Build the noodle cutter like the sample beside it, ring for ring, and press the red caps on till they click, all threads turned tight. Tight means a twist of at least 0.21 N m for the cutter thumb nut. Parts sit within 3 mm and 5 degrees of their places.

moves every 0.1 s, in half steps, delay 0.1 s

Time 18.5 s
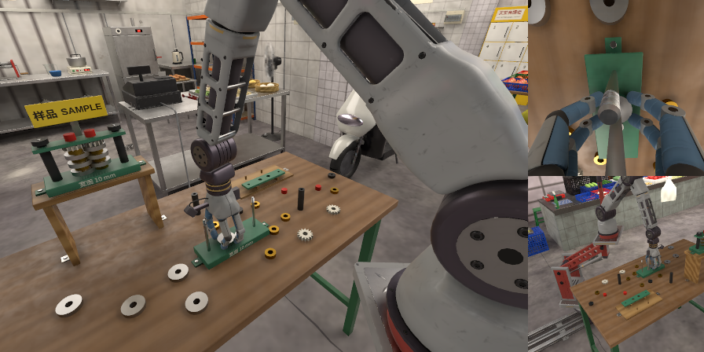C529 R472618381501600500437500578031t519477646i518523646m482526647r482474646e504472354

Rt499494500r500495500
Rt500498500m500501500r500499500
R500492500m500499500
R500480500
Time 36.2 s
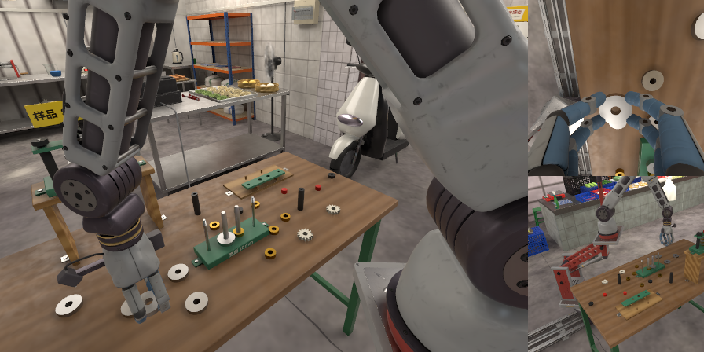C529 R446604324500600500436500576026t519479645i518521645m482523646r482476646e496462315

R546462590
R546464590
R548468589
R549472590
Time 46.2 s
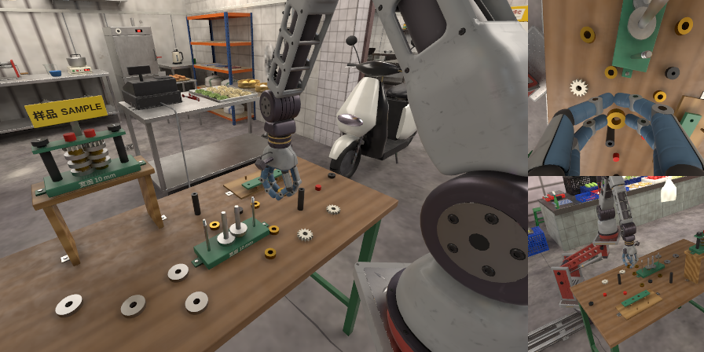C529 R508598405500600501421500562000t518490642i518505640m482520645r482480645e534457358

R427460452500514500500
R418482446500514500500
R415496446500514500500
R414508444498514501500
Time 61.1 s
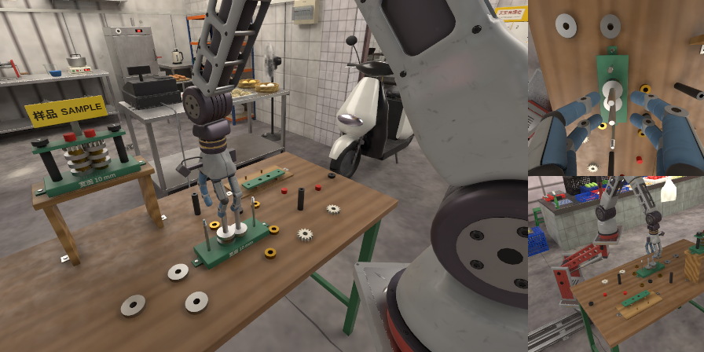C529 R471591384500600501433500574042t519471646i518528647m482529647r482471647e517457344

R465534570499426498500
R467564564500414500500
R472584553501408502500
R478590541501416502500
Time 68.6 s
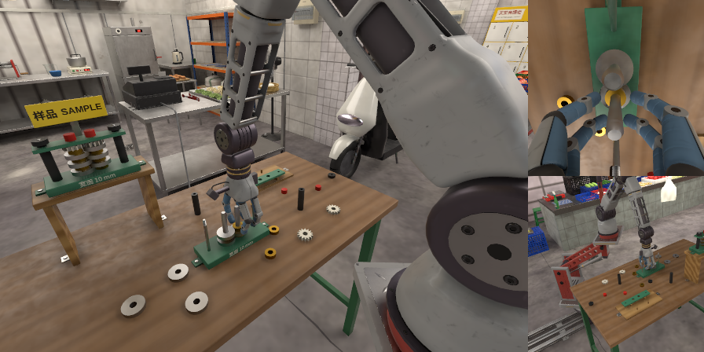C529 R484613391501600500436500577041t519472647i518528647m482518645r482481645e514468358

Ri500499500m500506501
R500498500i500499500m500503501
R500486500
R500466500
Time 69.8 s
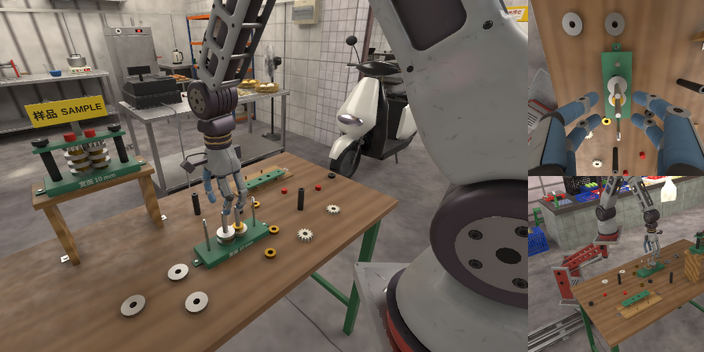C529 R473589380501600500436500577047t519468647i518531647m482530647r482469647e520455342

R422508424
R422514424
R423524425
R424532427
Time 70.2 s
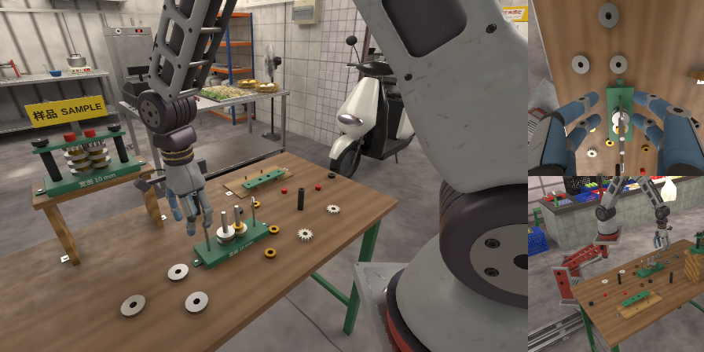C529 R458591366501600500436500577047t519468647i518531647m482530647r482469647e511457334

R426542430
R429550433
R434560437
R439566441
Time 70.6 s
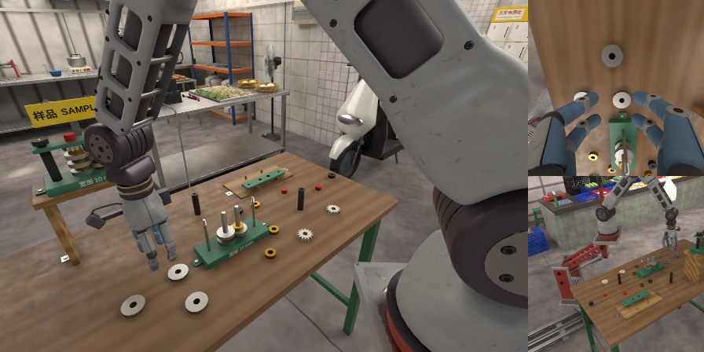C529 R440601348501600500436501577047t519468647i518531647m482530647r482469647e497465328

R446568447
R456564458
R471548471
R485528483
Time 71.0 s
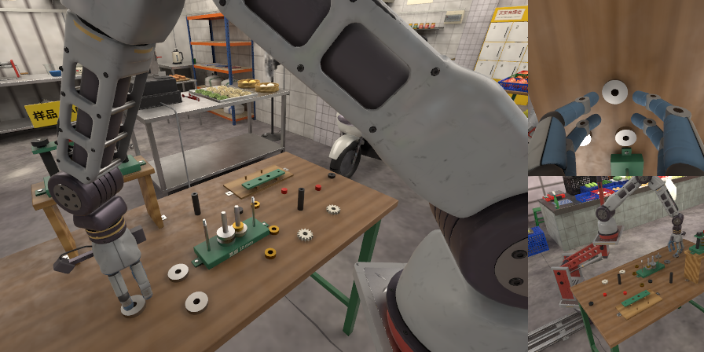C529 R429615338502600500436501577047t519468647i518531647m482530647r482469647e484476324

R494512495
R496504498
hold
R500500500
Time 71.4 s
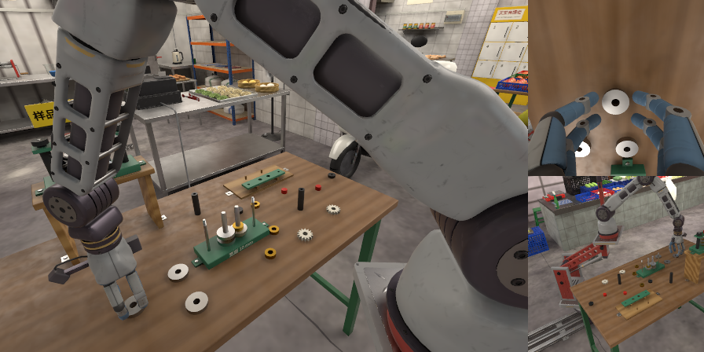C529 R427618336501600500436501577047t519468647i518531647m482530647r482469647e482479323

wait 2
R502518499
R502532499
R500532500
R498520501
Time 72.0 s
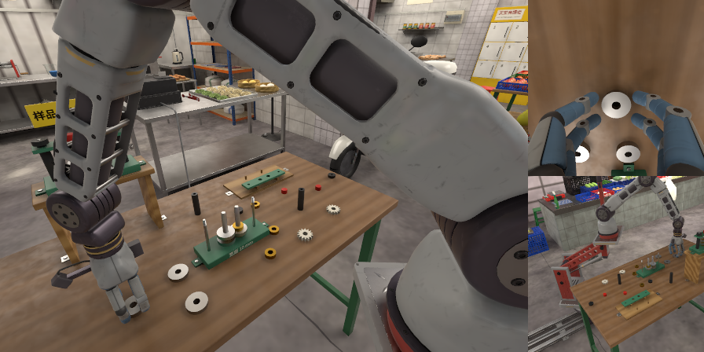C529 R428622336501600500436501577047t519468647i518531647m482530647r482469647e480482324

hold
R500502500
hold
Rm500501500
Rt500502500i500498500m500498500r500503500
Rt500506500i500495500m500494500r500506500
Rt500509500i500492500m500491500r500509500
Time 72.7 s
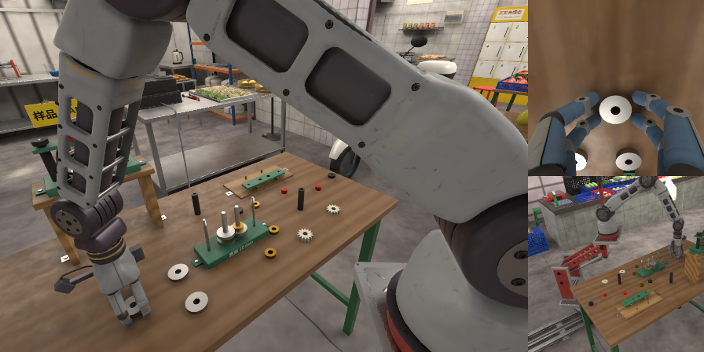C529 R428624336501600500436501577046t519469647i518531646m482530647r482469647e479483324

Rt500506500i500489500m500495500r500506500
Rt500506500i500495500m500498500r500506500
Ri500495500m500500499r500501499
Rt500507498i500492498m500490497r500511497
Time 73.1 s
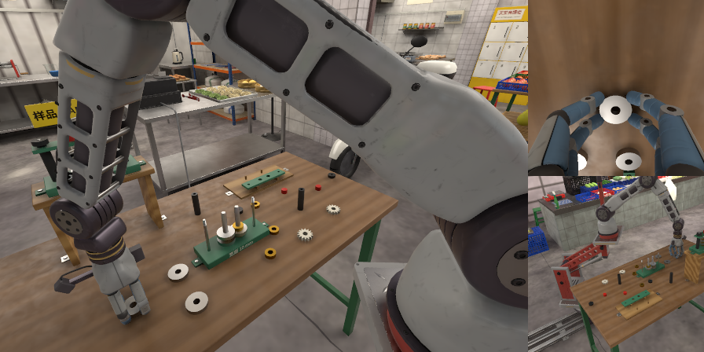C529 R428624336501600500436501577030t519477647i518523647m482525647r482474647e479483324

Rt500512495i500483494m500479493r500520493
R504500502t500517493i500475490m500472490r500527490
R510492507
R517478517i500478491
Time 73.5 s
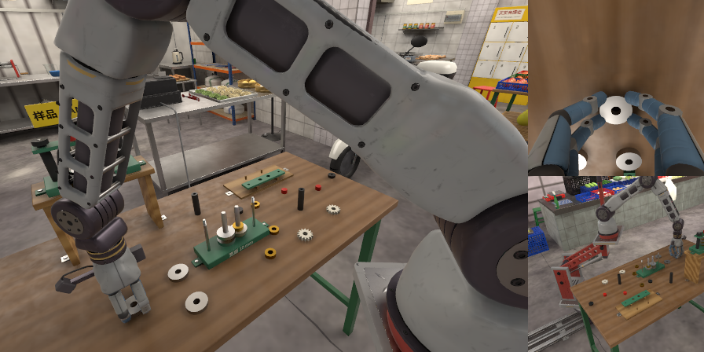C529 R428624337501600500436501577024t519480646i518520646m482523646r482476646e479483324

R531454532m500475490
R544432542t499510496i500486495m500482494r500518494
R548420549t499512496i500483494m500480493r500521493
R550418550t499514494i500481492m500477491r500523491
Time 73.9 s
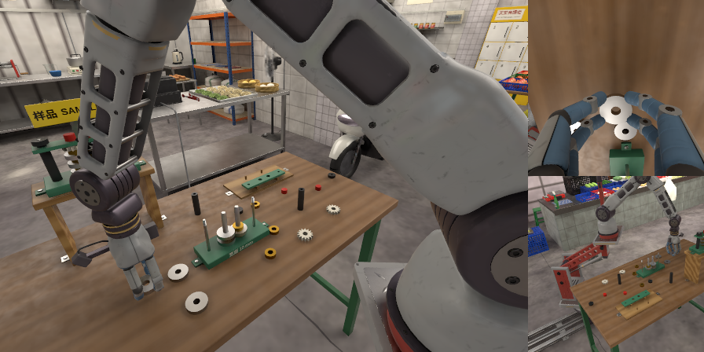C529 R436613344501600500436500577024t519480646i518520646m482523646r482476646e486475327

R554418553t499515494i500478491m500474490r500526490
R556422556
R562434561m500475490
R566444566
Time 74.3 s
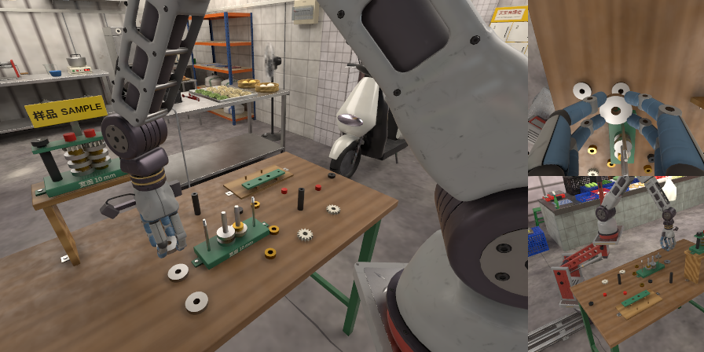C529 R446597354500600500436500577024t519480646i518520646m482523646r482476646e501462330

R572460571
R574476574
R577492575
R577504575
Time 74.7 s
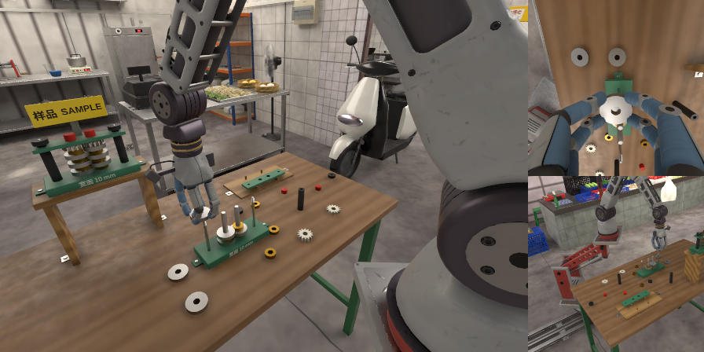C529 R463588372500600500436500577024t519480646i518520646m482523646r482476646e514456336

R571512569
R559516561
R544512542
R526508525
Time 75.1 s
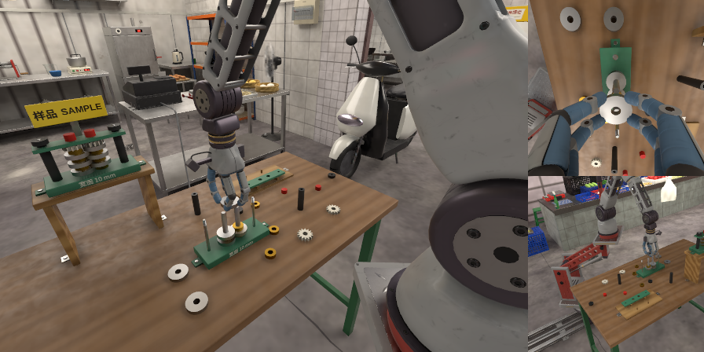C529 R478591386500600500436501577024t519480646i518520646m482523646r482476646e520455344

R511504512
R504502505
hold
hold
hold
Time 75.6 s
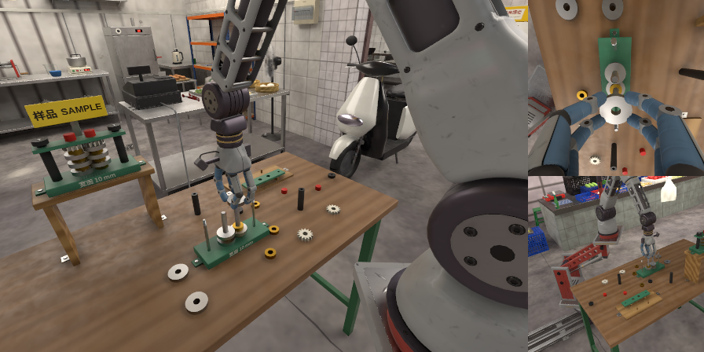C529 R480592388501600500436500577024t519480646i518520646m482523646r482476646e522456346

R499508498
R499516498
R499518498
R500516500
R500518500
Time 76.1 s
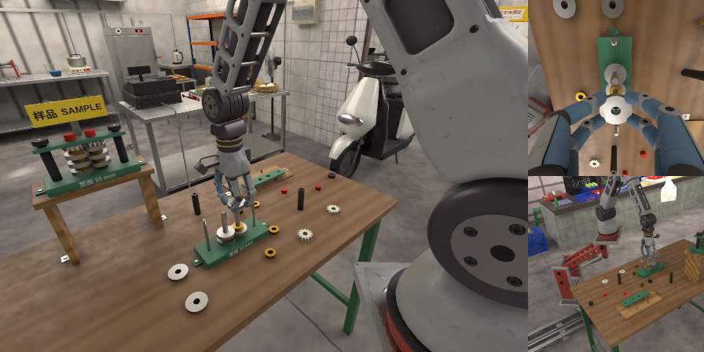C529 R480595388501600500436501577024t519480646i518520646m482523646r482476646e520457347

R500524500
R500536500
R500546500
R500550500
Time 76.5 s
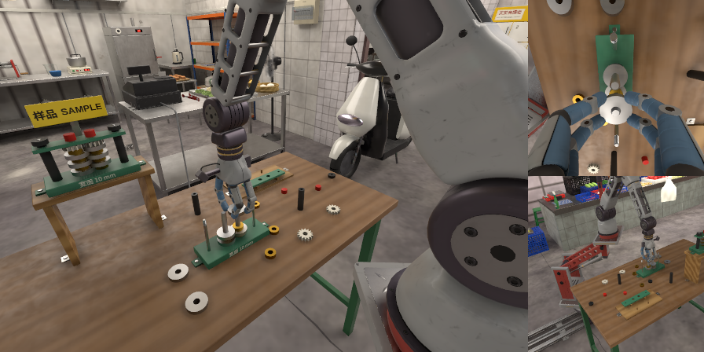C529 R480600388501600500436501577024t519480646i518520646m482523646r482476646e517460350

R500548500
R500532500
R500516500
hold
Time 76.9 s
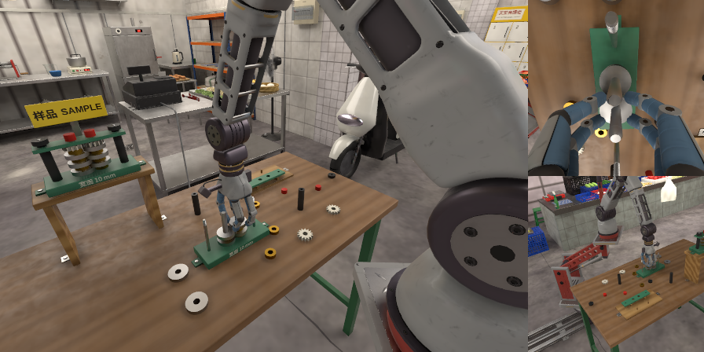C529 R480610388501600500436501577024t519480646i518520646m482523646r482476646e513466354

hold
hold
R500500500t500508497i500489496m500487496r500513496
Rt500499500i500499500m500499500r500501500
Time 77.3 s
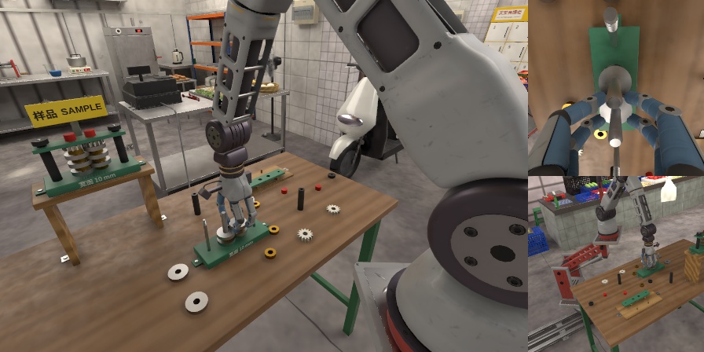C529 R480611388501600500436500577024t519480646i518520646m482523646r482476646e513466355

Ri500501500m500501500r500499500
hold
Rt500500499
Rt500499500i500501500m500501500r500499500
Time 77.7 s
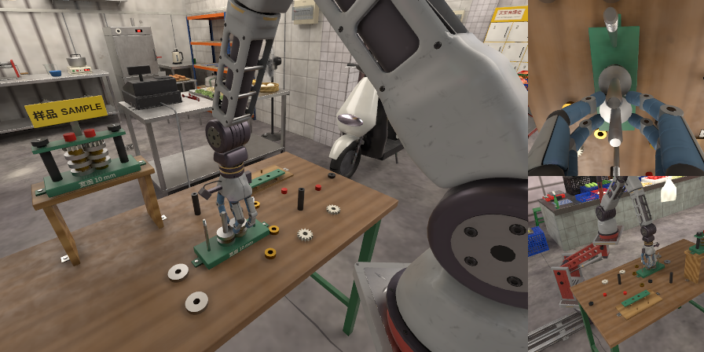C529 R480611388501600500436500577028t519478646i518522646m482526647r482474647e513466355

Rt500495500i500505500m500504500r500496500
Rt499493500i500508500m500506500r500495500
hold
Rt500498500i500503500m500501500r500499500
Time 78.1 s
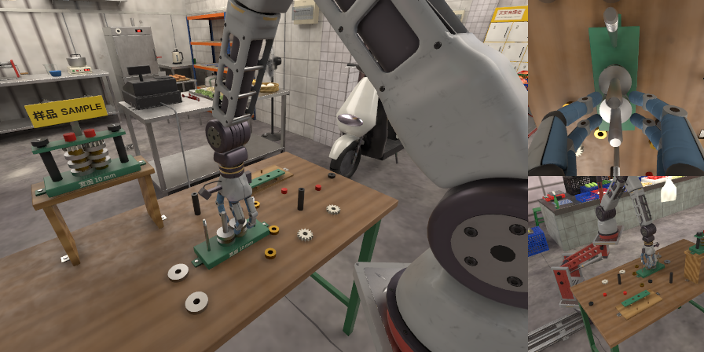C529 R480611388501600500436500577037t519473646i518526646m482529647r482471647e513466355

R500492500m500498500r500502500
R500478500
R501454502
R501426502
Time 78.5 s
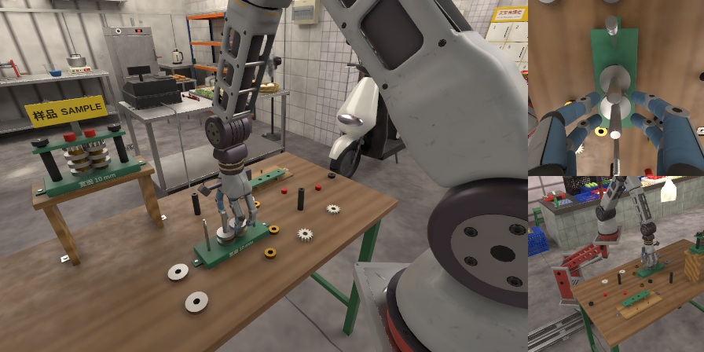C529 R480607388501600500436500577042t519471646i518529646m482529647r482471647e514465354

R508416494500496500500
R521428485500486500500
R537452480500460500500
R555480480500428500500
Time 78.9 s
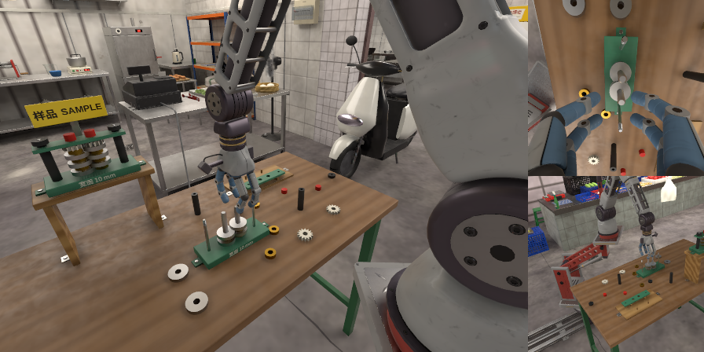C529 R483591386500600501430500571042t519471646i518529646m482529647r482471647e522455345

R559506486499406498500
R555524497499396498500
R545534507500394500500
R538538512500394500500
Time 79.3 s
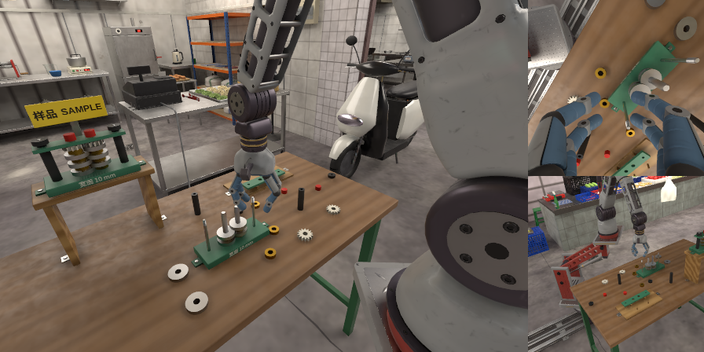C529 R495593384500600500400500509042t519471646i518529646m482529647r482471647e529452344

R532540514500394497500
R529542516500394497500
R527544520500394500500
R528548524500394500500
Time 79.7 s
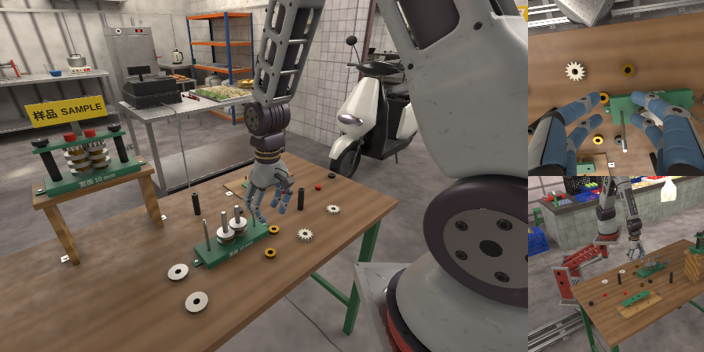C529 R502602387500600501424500435042t519471646i518529646m482529647r482471647e528455351

R527552527500400500500
R525558531500410500500
R523552528500436500500
R516538518502470499500
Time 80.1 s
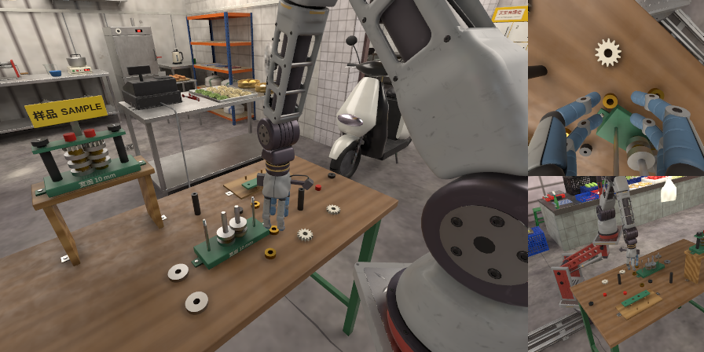C529 R508614394499600500484500401042t519471646i518529646m482529647r482471647e527463362

R508520511
R502508506
R501502502
hold
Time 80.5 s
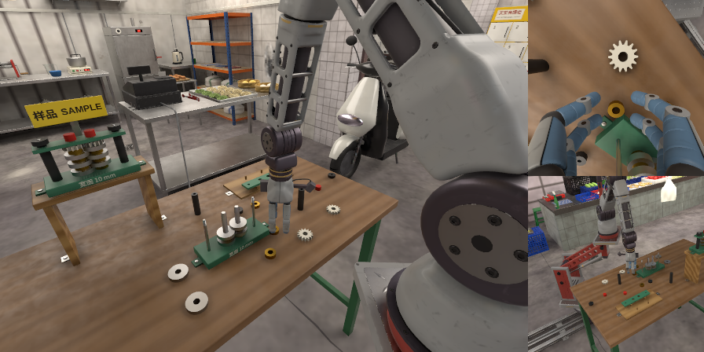C529 R509618396500600501491500400042t519471646i518529646m482529647r482471647e527467367

hold
hold
R503518500
R504534499
R503532500
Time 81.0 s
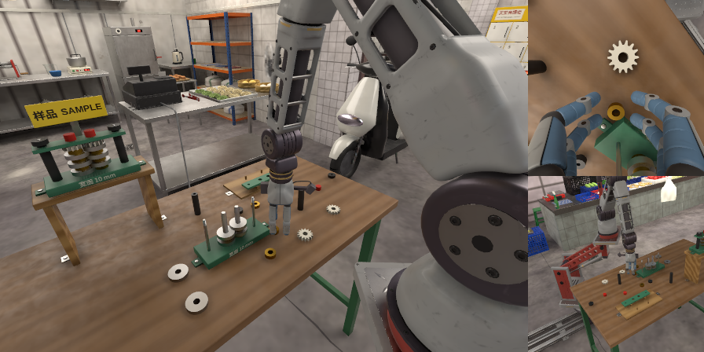C529 R510621396500600500491500400042t519471646i518529646m482529647r482471647e526468368

R502520499
hold
hold
hold
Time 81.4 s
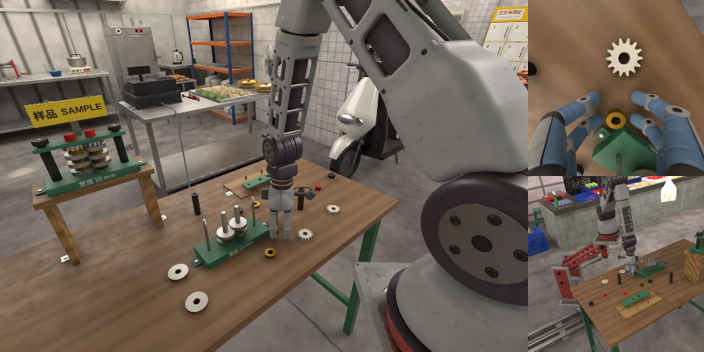C529 R510624396500600501491500400042t519471646i518529646m482529646r482471647e525472371

R500502500
Rt500502500i500497500m500497500r500504500
Rt500506500i500494500m500493500r500507500
Rt500509500i500491500m500490500r500510500
Rt500506500i500494500m500495500r500505500
Rt500504500i500496500m500495500r500505500
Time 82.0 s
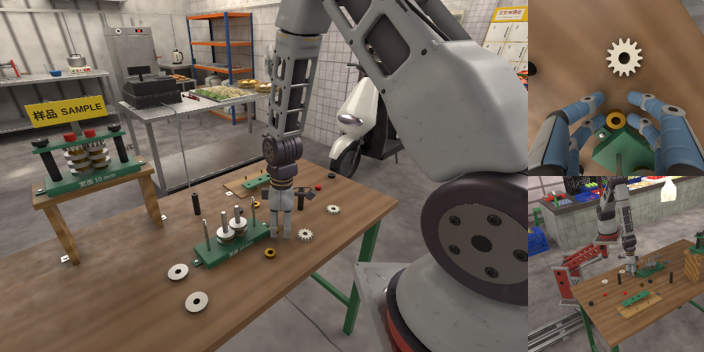C529 R510624396500600501491501400028t519479646i518522646m482522646r482478647e525472371

Rt500501501m500499500r500501500
Rt500502499i500495499m500494498r500507498
Rt500507497i500489496m500487495r500513495
Rt500511495i500483493m500480493r500520492
Rm500481493r500520492
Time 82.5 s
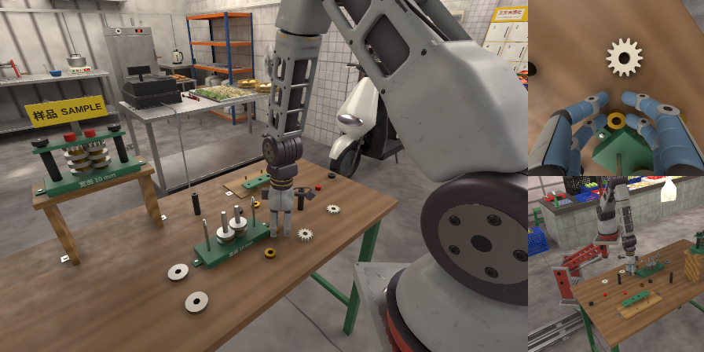C529 R510624396500600501491501400012t519485644i518513644m482520646r482480646e525472371

Ri500493497r500519493
Ri500498500
Rt500501500
hold
R500492500
R500478500i500499500m500482494r500518494
R498452501500512500500t499500500i500501500m500484494r500517494
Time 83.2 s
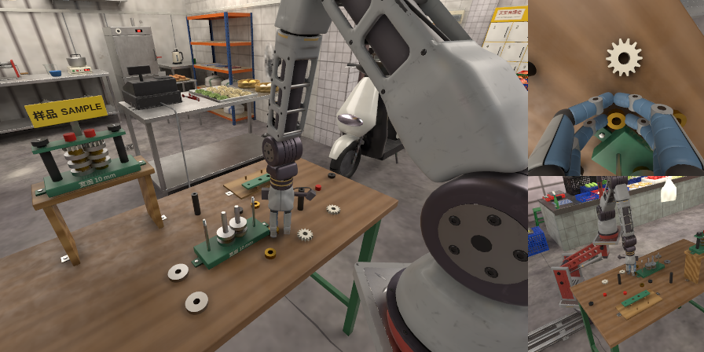C529 R510624396500600501491501400000t519491642i518505641m482520646r482480646e525471370

R498424501500536500500t500499501m500484495r500516495
R497406500500564500500i500502501m500485495r500515495
R493402498500588500500t500499501i500502501m500486496
R486408495500600500500t500499500i500503501r500514495
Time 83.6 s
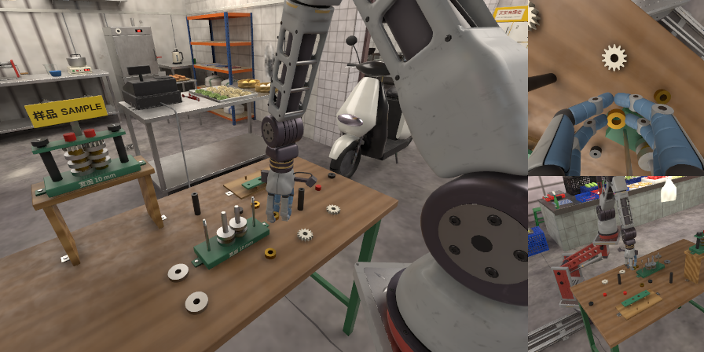C529 R510609396500600501465501406000t519490643i518506641m482520646r482480646e530461361

R477418492500604500500t500498500m500487496r500513495
R463434487500606500500t500493504i500510505m500497501r500503501
R449450481501606502500m500496501
R437468475500606503500t500496502m500495500
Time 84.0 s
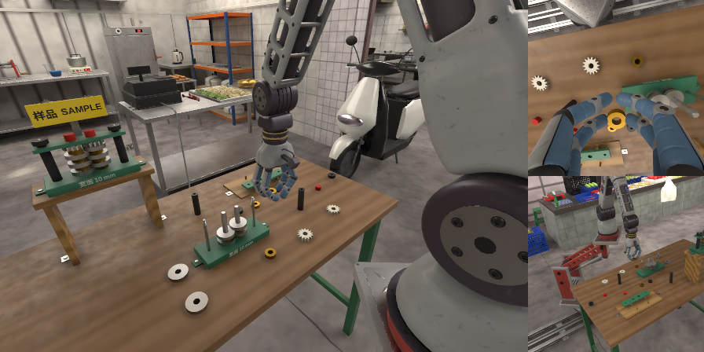C529 R505591394500600501410501457008t519486644i518510643m482521647r482480647e535451348

R431484471498604501500i500503501m500494499r500505499
R426498470500600500500m500494498r500506498
R419508468500600500500m500493498r500507498
R415516466500592503500
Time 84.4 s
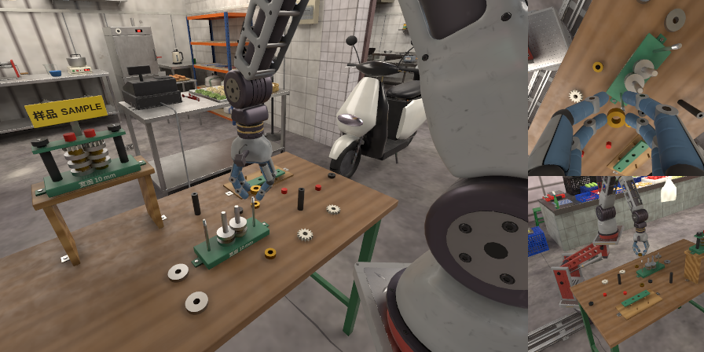C529 R490587388501600501405501532019t519482647i518517647m482521648r482479648e529451342

R416520467500570503500m500492497r500508497
R429520471500544500500
R453516480500520500500m500491497r500509497
R475508489
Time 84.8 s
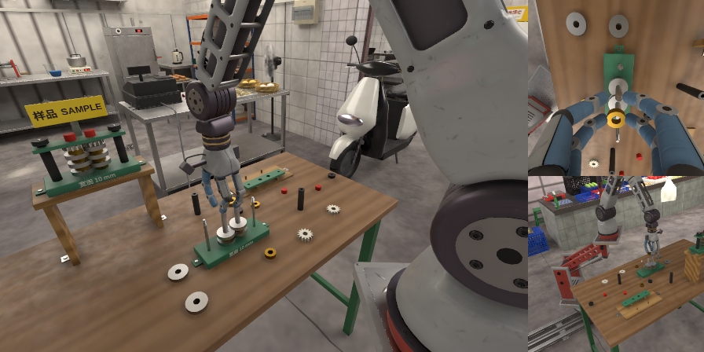C529 R473591380501600500434501575019t519482646i518517647m482520647r482479648e518456341

R489502495m500490497r500510497
hold
R500500500m500489496r500511496
Rr500512496
